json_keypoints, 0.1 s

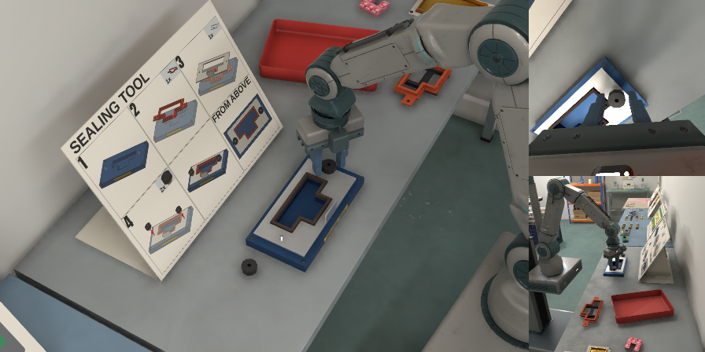R 484 -15 49, -1 1 -100, -51 -86 0, 37. Base. Camera -48 834 1194, 41 -50 -76, -80 -60 -3
{"arm": {"points": [485.4, -15.8, 168.6, 499.0, 9.3, 48.6, 469.8, -39.7, 48.6]}, "base": [0.0, 0.0, 0.000]}

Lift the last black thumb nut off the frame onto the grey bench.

{"arm": {"points": [485.3, -15.1, 169.5, 509.5, -1.4, 49.4, 459.4, -28.8, 49.7]}, "base": [0.0, 0.0, -0.001]}
